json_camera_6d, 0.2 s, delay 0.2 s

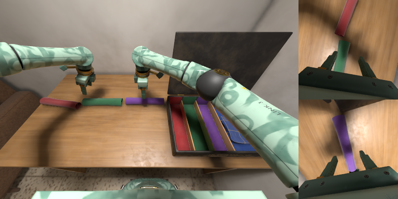R -29 -45 580, 1 65 76, -2 76 -65, 68. L -368 -67 591, -35 60 72, 1 -77 64, 66. Base. Head 0 50. Camera 530, 0 -64 -77
{"right": {"position": [-0.029, -0.045, 0.580], "rotation": [1.000, 0.013, -0.021, -0.024, 0.763, -0.646], "gripper": 0.068}, "left": {"position": [-0.368, -0.067, 0.591], "rotation": [-0.935, -0.234, -0.266, 0.010, -0.768, 0.640], "gripper": 0.066}, "base": [0.000, 0.000, 0.000], "head": [-0.001, 0.872]}

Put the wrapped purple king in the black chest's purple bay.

{"right": {"position": [-0.038, -0.031, 0.610], "rotation": [1.000, 0.015, -0.018, -0.023, 0.766, -0.642], "gripper": 0.068}, "left": {"position": [-0.368, -0.067, 0.591], "rotation": [-0.935, -0.234, -0.266, 0.010, -0.768, 0.640], "gripper": 0.066}, "base": [0.000, 0.000, 0.000], "head": [-0.004, 0.872]}
